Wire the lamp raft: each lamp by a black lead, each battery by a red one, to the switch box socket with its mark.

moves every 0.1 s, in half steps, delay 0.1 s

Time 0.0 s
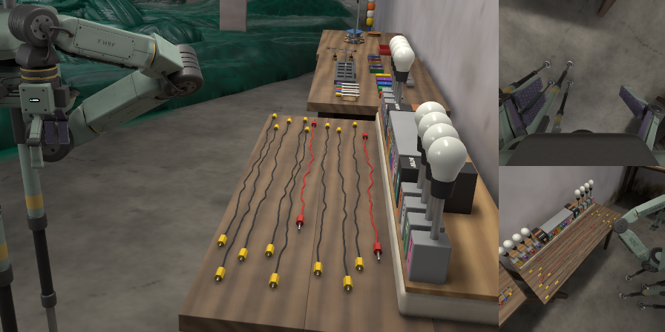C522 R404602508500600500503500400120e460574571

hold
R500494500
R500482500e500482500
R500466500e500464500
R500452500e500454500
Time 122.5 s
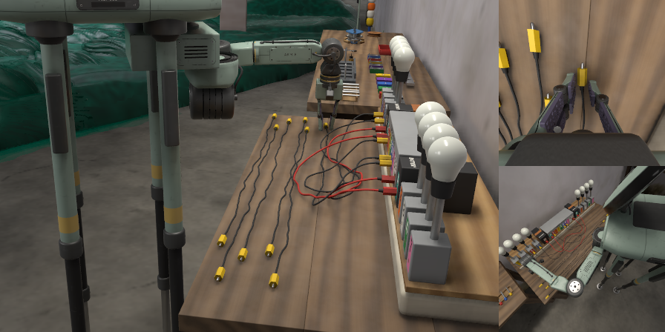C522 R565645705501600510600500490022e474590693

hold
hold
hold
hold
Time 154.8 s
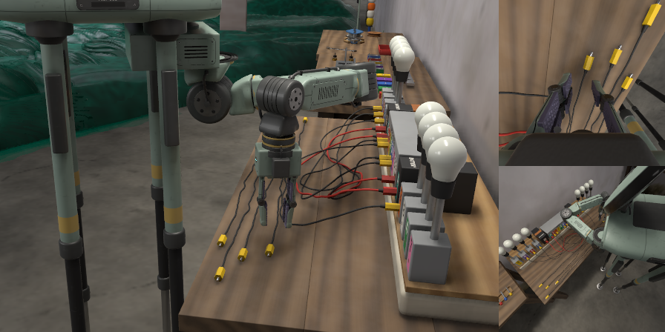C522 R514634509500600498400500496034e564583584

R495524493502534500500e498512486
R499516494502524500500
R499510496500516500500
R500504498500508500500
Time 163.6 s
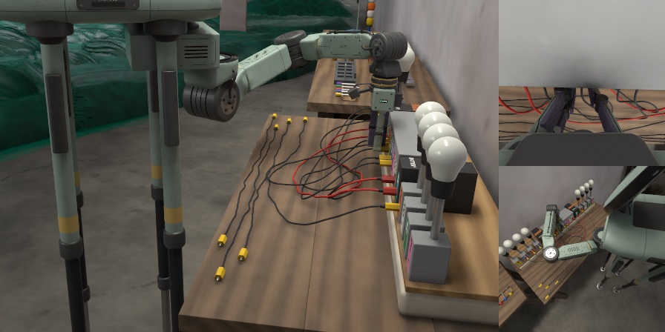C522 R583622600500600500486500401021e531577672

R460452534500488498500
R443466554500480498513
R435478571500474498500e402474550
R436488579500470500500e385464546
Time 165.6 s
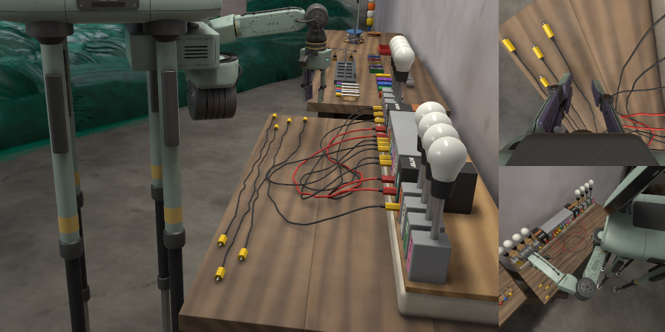C522 R551619698504600505586499448034e460575689

R488560576504464499500
R491568564504466499500e495526505
R496560545504470499500
R500546528504474499500
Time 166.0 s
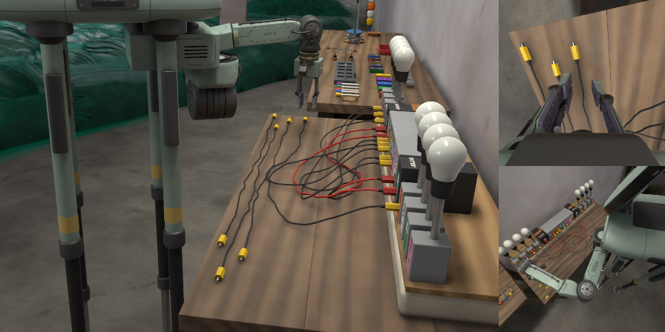C522 R548632714502600508596500472034e459581690

R502532516502480500500
R503518508502486498500
R500508502
hold
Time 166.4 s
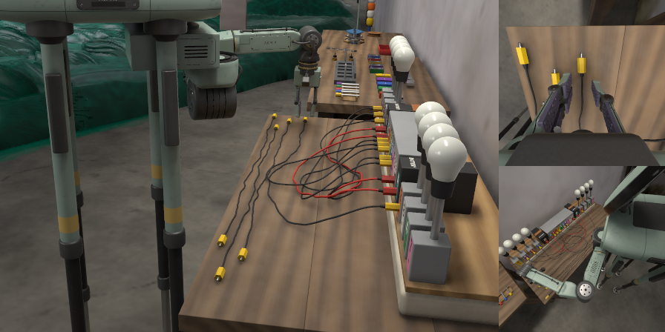C522 R549638717502600509599500485034e459583691

R500500500
hold
R500500500500500500488
R501504504
R501510508500498500500
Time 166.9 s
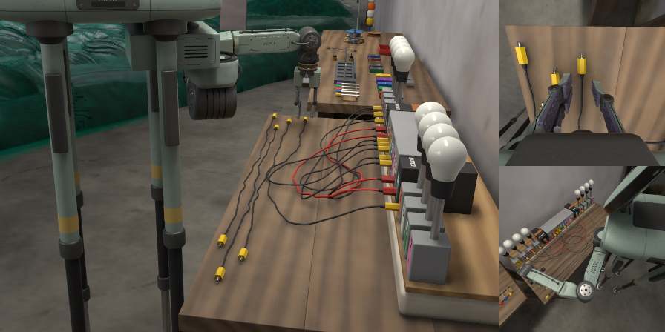C522 R548638717502600510599500485030e459583691

R502518512
R502522514500498502500
R502522512
R501520508
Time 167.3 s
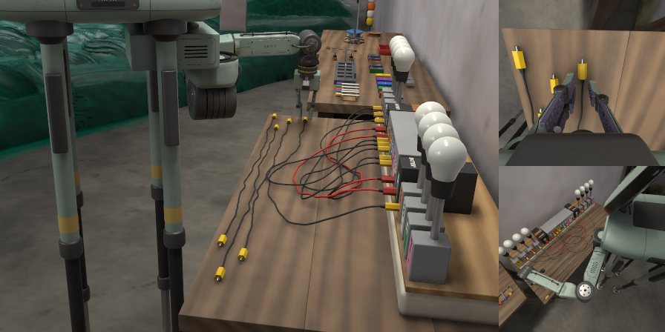C522 R549642719501600510599500486022e461586691

R501514504e500502500
R500510502e500500500
hold
R500502500
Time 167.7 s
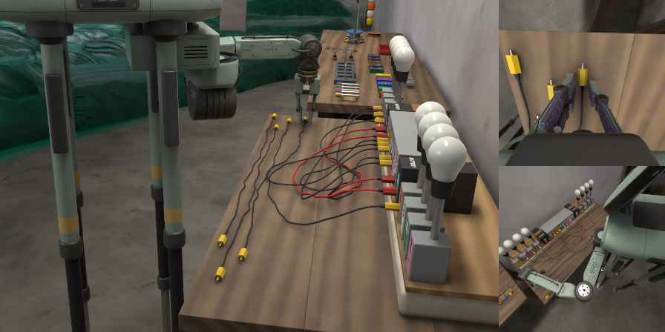C522 R549645720501600510599501486022e461586691

R500500500500500500478
hold
hold
hold
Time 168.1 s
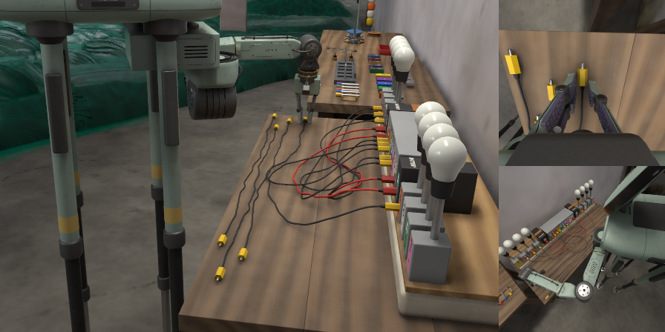C522 R549645720501600510599501486015e461586691

hold
hold
hold
hold
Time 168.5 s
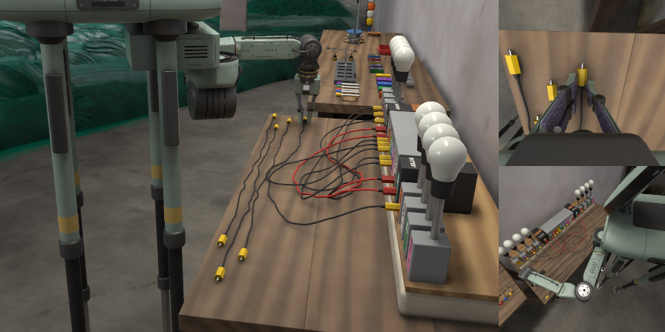C522 R549645720501600510599501486014e461586691

hold
hold
R500490498
R501480494
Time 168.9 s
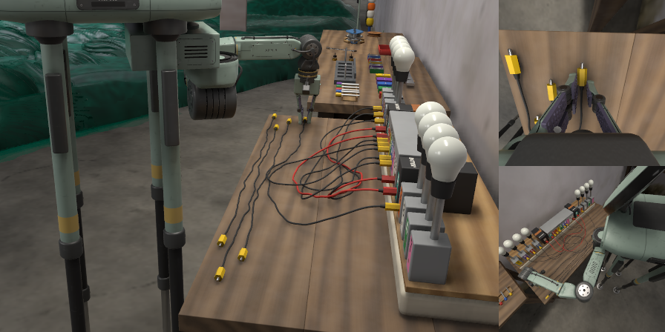C522 R549644720501600510599501486014e461586691

R505466489500508500500
R511456488500516500500
R518454487500526500500e512478498
R525456489500534500500e514478498
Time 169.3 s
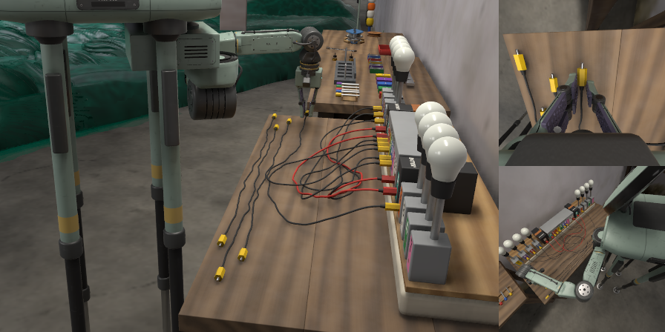C522 R551636718502600510597500475014e462582691

R527460490500536500500e520482499
R529462492500538500500e520484499
R529464490500538500500
R527462490500538500500
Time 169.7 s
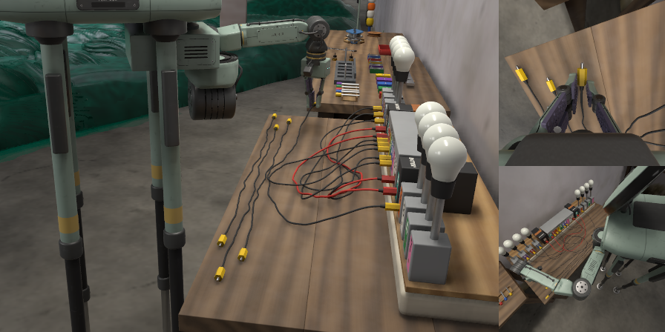C522 R557627716505600509586500449014e467579691

R527462490500538498500
R529466492500538498500
R536470495500540500500
R540478499502540500500
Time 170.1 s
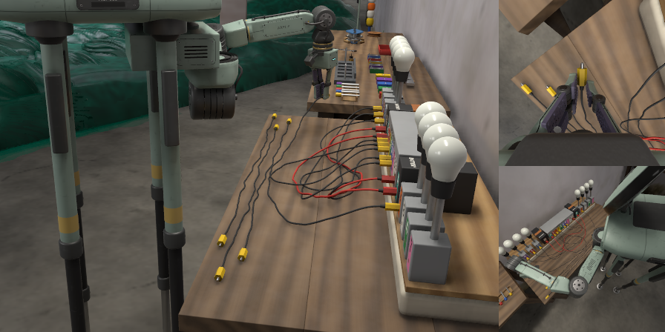C522 R563620714507600507568500427014e472578691

R543484502502538500500e538494499
R545490504500538500500e544494498
R547492506500538500500
R547494506502538498500
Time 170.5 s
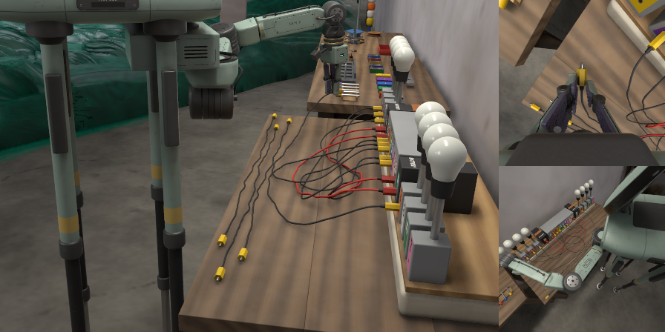C522 R573617715509600504545500410014e482577691

R547498504502540498500
R547502502500540498500
R544510500500538500500
R542516498502538500500e542506494
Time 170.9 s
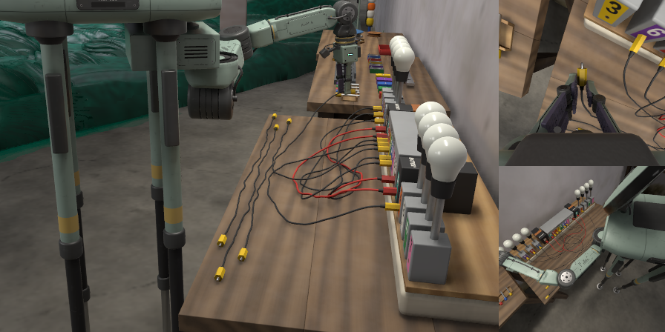C522 R583618715510599501517499401014e492579690

R542522496502538498500e538508495
R540522497500536498500
R536524497500530500500
R532522496502522500500
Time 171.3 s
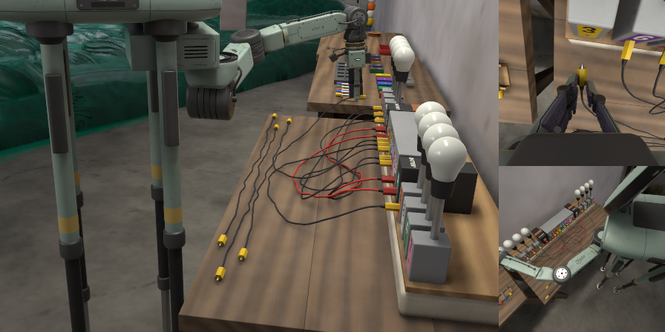C522 R591623715511599498490499400014e501582689

R520516495
R512510498500504498500
hold
R502502500
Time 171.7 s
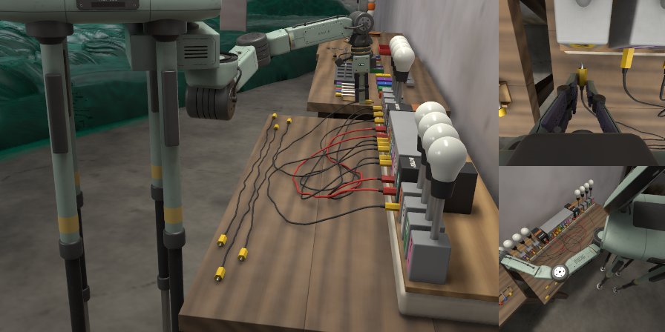C522 R595625714511599498485500401014e503583688

hold
hold
hold
R510500499
R518498498
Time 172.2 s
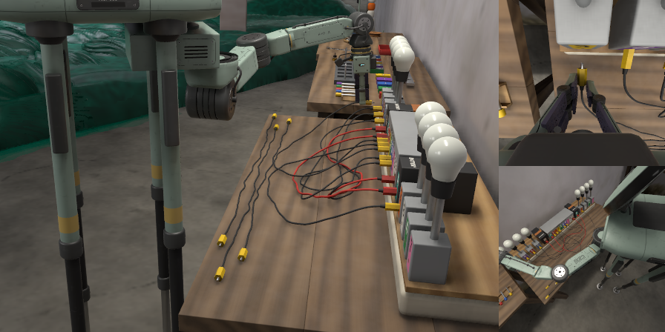C522 R595625714512599498485500401014e504583688

R522500497
R518500498
R518500498
R518500498
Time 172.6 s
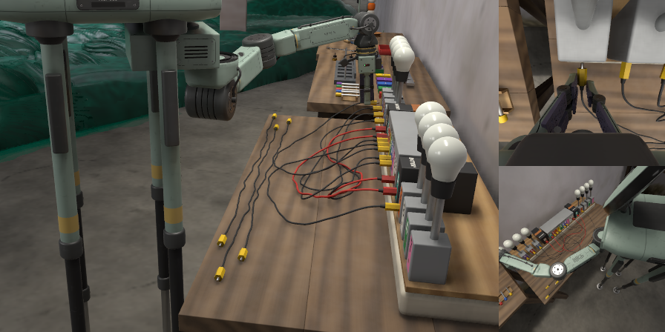C522 R599625713511599498485500401014e509583686

R520500495
R521500493
R525500491
R527500490
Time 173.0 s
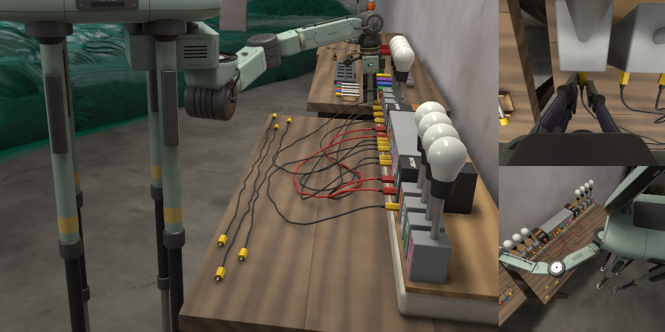C522 R601625713510600498486500401014e512583685

R525502491
hold
hold
R508502497
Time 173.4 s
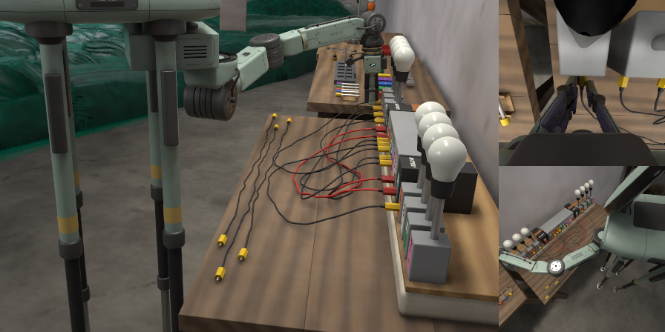C522 R602625713509600499486500401014e513583684

R498502500e485496508
R496502501
R498500500500502498500
hold
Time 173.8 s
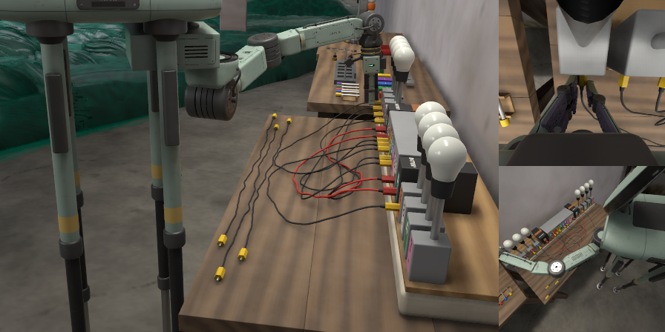C522 R602625713511599499485500401014e511583685

hold
R498500498500500500510
R498500498500500500507
hold
hold
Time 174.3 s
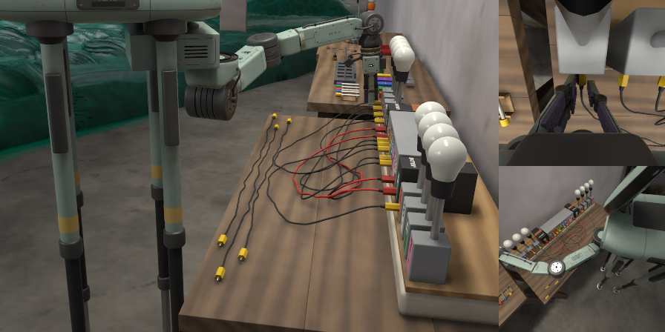C522 R602625713511599499486500401021e511583685

hold
hold
R500488500
R498474500
R488456498500502500500
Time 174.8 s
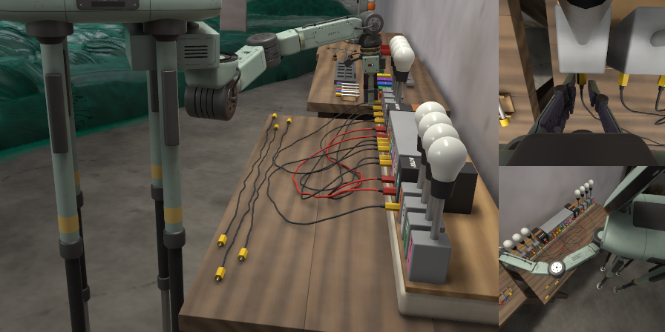C522 R602623713511599499485500401021e511582685

R473444492500504500500
R449450479500508500500e443474514
R426466464500512500512e418482523
R417480451500516502500e408494523
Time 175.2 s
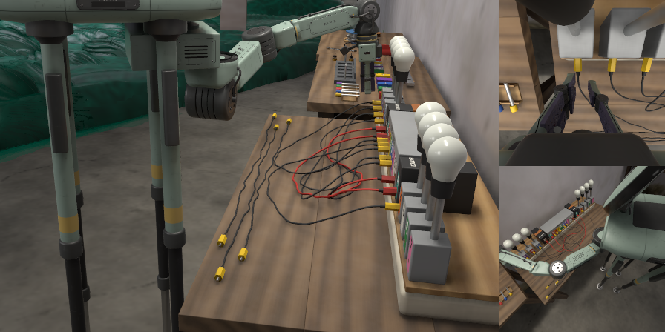C522 R594614710511599499481501402021e500577688

R421490436498518502500e414500518
R434498418498518500500e429504514
R447502406498520500500e445508510
R456504397498520502500e458502504
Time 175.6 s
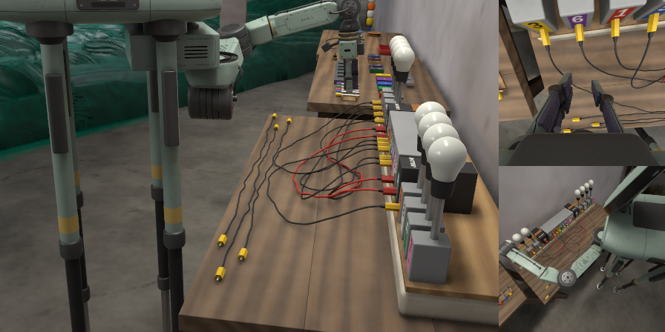C522 R578611695511599498469502405033e484577691

R459504393498522502500
R461504390498522502500
R463504390496520503500e484504502
R463506394496520503500e490502501
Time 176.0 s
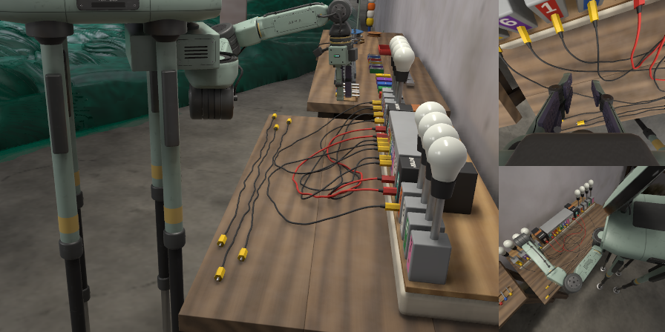C522 R570612672510599497455502411033e478578691

R461506392498522500500e492502501
R461506392498522500500e500500500
R463504392498520502500e510492499
R463504390498520502500e520490497
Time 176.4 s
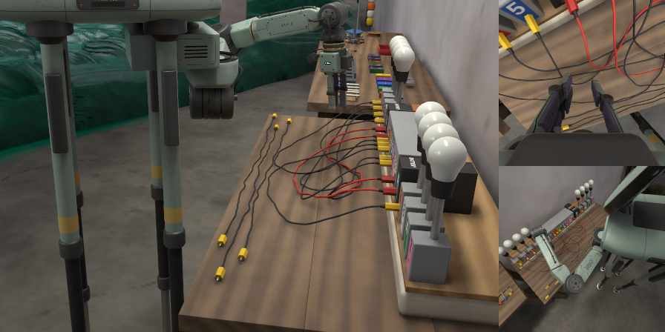C522 R561613650509599495442501419033e478577691

R463504390498522500500e526492497
R461506392498522500500e532490496
R461506392498520502500e540484495
R463504392496520503500e549478489
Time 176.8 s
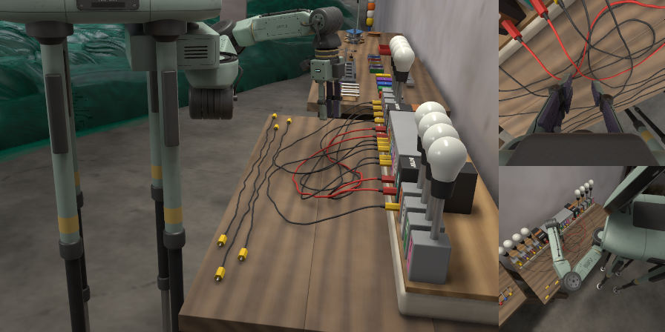C522 R553614627508599494430502429033e485573690

R461504390498522502500
R461504392498522500500
R461504390498522500500
R461504390498522500500
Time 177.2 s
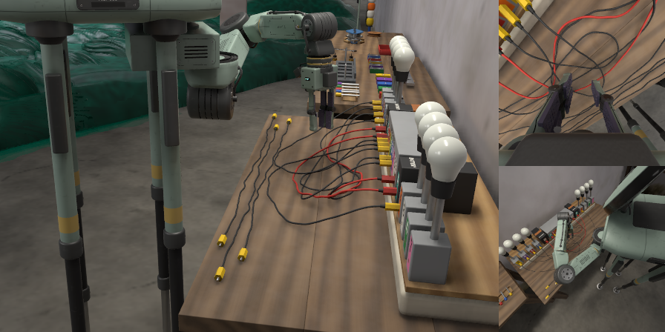C522 R545615604507600493420501440033e499567685

R463504390498520500500e607484455
R461504390498520502500e616488446
R461506392498522502500e624498431
R459504393498522500500e628504414
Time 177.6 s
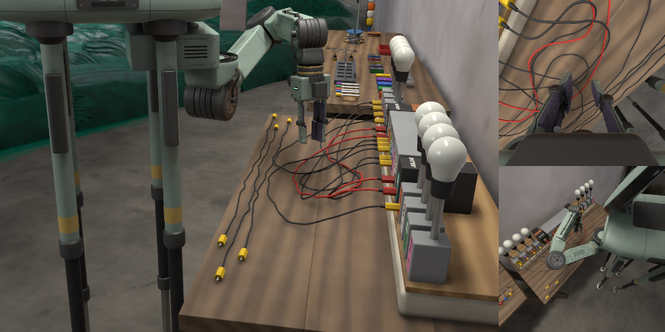C522 R537616582505600492412501453033e523563673

R455504395498520500500e622508403
R452504398498520500500e616512387
R448504396498522502500e608516372
R448504396498522502500e590508363
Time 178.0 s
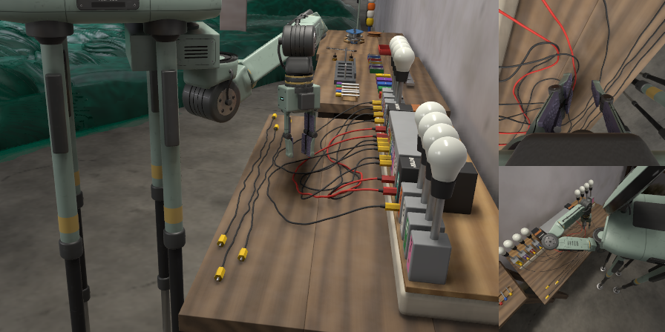C522 R527617559504600492405501467033e547565648

R448504400498520500500e572508361
R448504398498520500500e557508357
R446504396498522500500e539504355
R448504400498520500500e529516357
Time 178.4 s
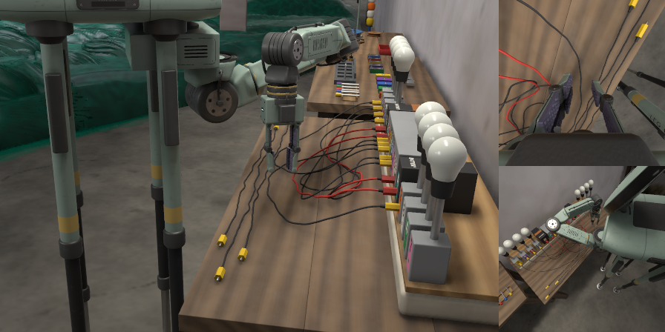C522 R516618538502600491402500482033e560565618

R448508400498520500500e517518360
R453524407498522500500e504512380
R460542415498522500500e494512398
R467558424498520500500
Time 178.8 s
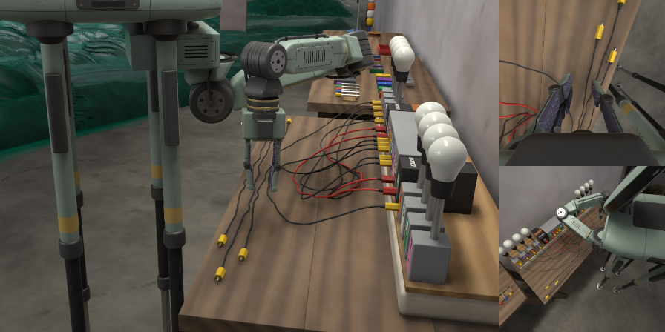C522 R505621518501600491400500498033e561568590

R476568439498518500500
R484562456498518500500
R492550469498516500500
R497532480498512500500
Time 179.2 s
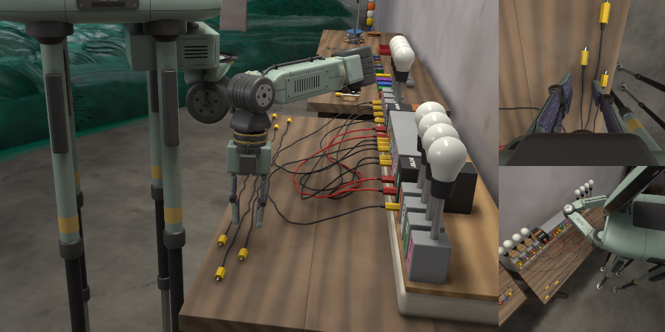C522 R500635506499600491401500512033e560575578

R499518490498508500500
hold
R500502500
hold
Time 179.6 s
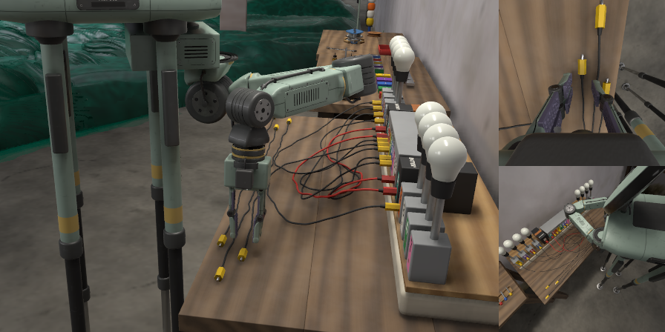C522 R500638504499600491401500517033e561576577

hold
R499508496500500500488
R497516490500502500500
R496526488e496504486
R496530488
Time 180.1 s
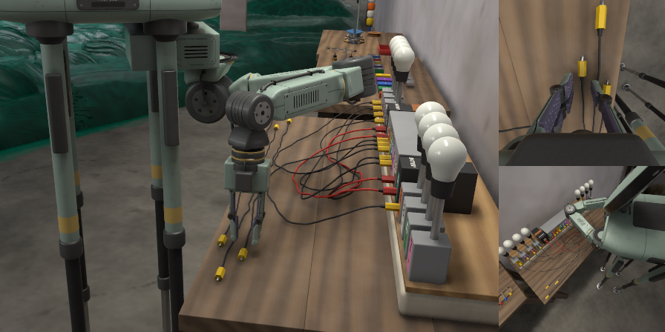C522 R499640502499600491402500517023e560577575

R499524490
R499516494
R500508498
hold
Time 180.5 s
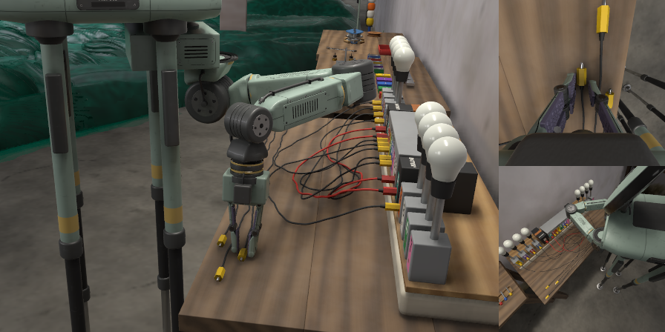C522 R499645501499600491402500517021e560579574

R500500500500500500478
hold
hold
hold
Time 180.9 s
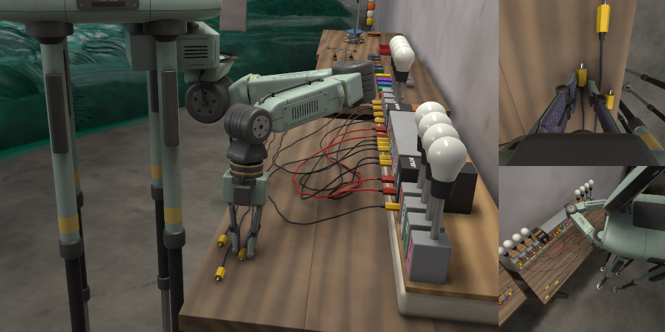C522 R499645501499600491402500517015e560579574

hold
hold
hold
hold
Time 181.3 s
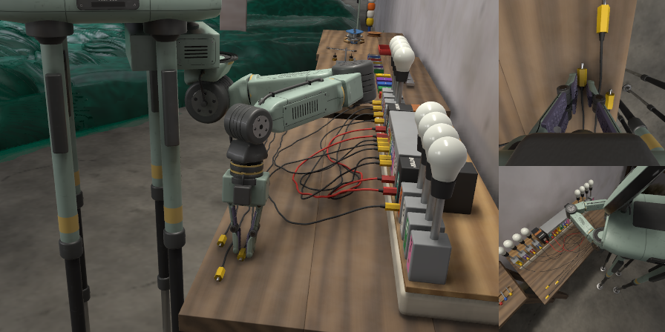C522 R499645501499600491402500517014e560579574

R500492502
R501480506
R507466509500494500500
R515456510500486500500
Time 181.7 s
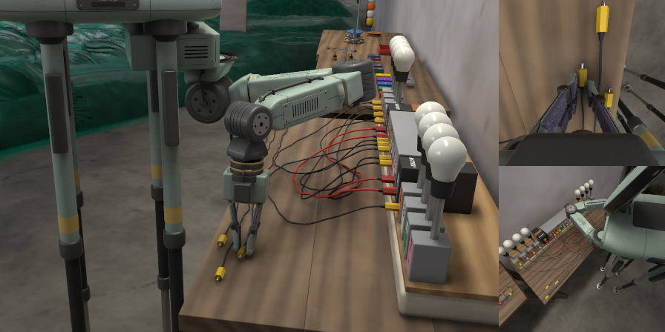C522 R499642502499600490401500517014e560577575

R523454509500478502500
R529454508500470500500e500470528
R533456506500466500500e498466527
R533458504500464500500e498468527
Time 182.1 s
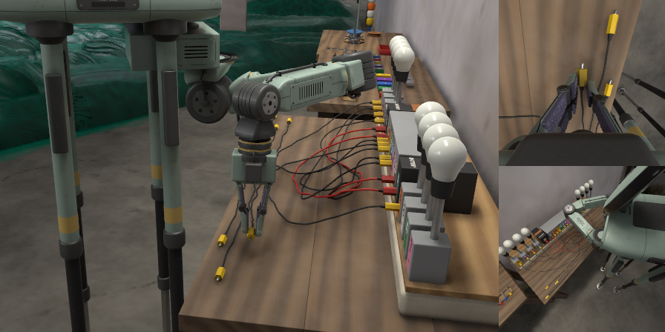C522 R505632504500599490400500498014e560571581

R533458504500464500500
R535458505500464500500
R537460503500464500500e500492518
R538468501500464500500e505510509
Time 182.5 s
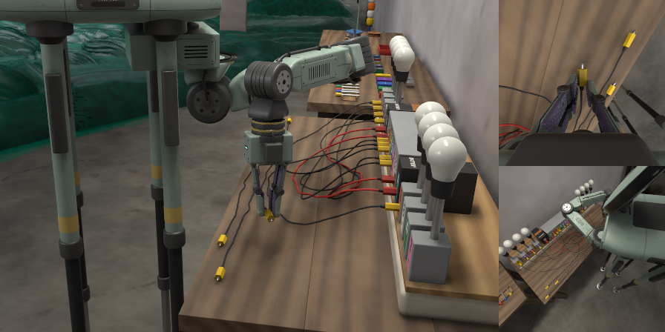C522 R512623504503599490404500472014e560567587

R544478496500464498500e505508507
R550486493500464498500e499494510
R551492491500464500500
R551494489500464500500
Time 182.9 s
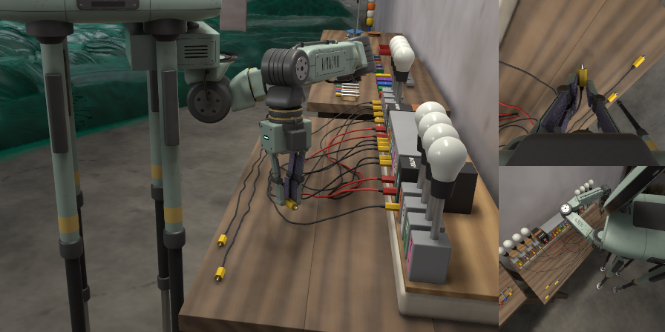C522 R522618504506599491415500447014e561567589

R555496488500464500500
R553496489500464498500
R553496489500464498500
R553496487500464498500e496488501
